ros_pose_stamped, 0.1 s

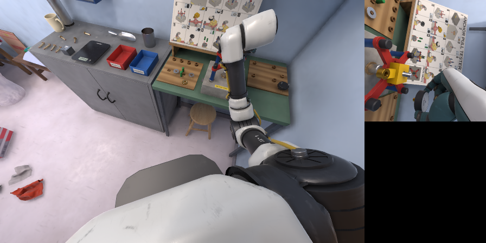R 492 -441 1069, 12 -75 -65, 99 15 1, 23, tips 15 20 124, 14 71 125, 6 45 62, -10 43 56, -22 41 51. Base. Camera 88 -25 1384, 44 -16 -89, -30 -95 2
pose: {position: {x: 0.4917, y: -0.4413, z: 1.0687}, orientation: {x: 0.594, y: 0.686, z: -0.273, w: 0.320}}
gripper: {position: 0.0227}
thumb: {thumb_x: 0.0147, thumb_y: 0.0204, thumb_z: 0.1241}
index: {index_x: 0.0141, index_y: 0.0710, index_z: 0.1250}
middle: {middle_x: 0.0064, middle_y: 0.0453, middle_z: 0.0624}
ring: {ring_x: -0.0100, ring_y: 0.0430, ring_z: 0.0559}
little: {little_x: -0.0216, little_y: 0.0414, little_z: 0.0512}
base: {forward: 0.0000, left: 0.0000, turn_left: 0.000}

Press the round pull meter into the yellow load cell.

pose: {position: {x: 0.4864, y: -0.3893, z: 1.0486}, orientation: {x: 0.579, y: 0.727, z: -0.231, w: 0.287}}
gripper: {position: 0.0072}
thumb: {thumb_x: 0.0189, thumb_y: 0.0580, thumb_z: 0.1110}
index: {index_x: 0.0213, index_y: 0.0351, index_z: 0.1110}
middle: {middle_x: 0.0065, middle_y: 0.0445, middle_z: 0.0629}
ring: {ring_x: -0.0101, ring_y: 0.0433, ring_z: 0.0556}
little: {little_x: -0.0212, little_y: 0.0414, little_z: 0.0513}
base: {forward: -0.0002, left: 0.0000, turn_left: 0.000}
